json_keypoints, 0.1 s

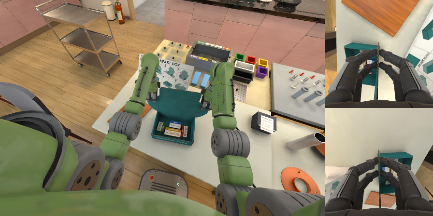R 548 -147 993, -9 0 -100, -100 -1 9, 0, tips 18 -5 146, 18 8 146, -18 7 146, -18 -6 146. L 541 174 994, -9 0 -100, 99 9 -9, 1, tips 18 6 147, 18 -10 147, -18 -10 147, -18 7 147. Base. Camera 102 15 1620, 52 11 -85, 21 -98 0
{"right": {"points": [559.0, -147.7, 1112.2, 558.1, -147.3, 991.8, 538.2, -147.6, 993.6], "thumb": [18.2, -5.0, 146.5], "index": [18.4, 7.9, 146.2], "middle": [-18.4, 7.2, 146.2], "ring": [-18.4, -5.9, 146.0]}, "left": {"points": [551.7, 174.6, 1113.2, 551.6, 174.9, 992.8, 531.0, 173.1, 994.6], "thumb": [18.0, 6.5, 146.7], "index": [18.4, -10.3, 146.9], "middle": [-18.4, -9.8, 147.0], "ring": [-18.4, 7.1, 147.3]}, "base": [0.0, 0.0, 0.000]}

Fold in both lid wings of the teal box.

{"right": {"points": [559.2, -147.6, 1113.0, 558.5, -147.3, 992.6, 538.6, -147.5, 994.4], "thumb": [18.2, 26.4, 123.9], "index": [18.4, -33.9, 113.4], "middle": [-18.4, -33.7, 113.7], "ring": [-18.4, 34.6, 113.5]}, "left": {"points": [551.7, 174.7, 1112.9, 551.2, 175.0, 992.4, 531.3, 173.3, 994.2], "thumb": [18.0, -14.4, 133.1], "index": [18.4, 23.1, 124.8], "middle": [-18.4, 24.1, 124.9], "ring": [-18.4, -26.1, 124.1]}}
